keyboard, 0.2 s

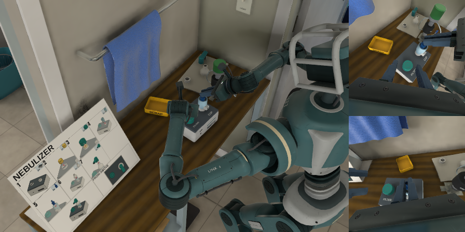R 126 1031 1077, -72 61 33, 42 0 91, 8. L 50 1023 981, 14 70 70, 98 0 -19, 48. Base. Camera 1196, 0 74 68, 100 -1 0

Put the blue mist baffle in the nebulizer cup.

R> f8 x3
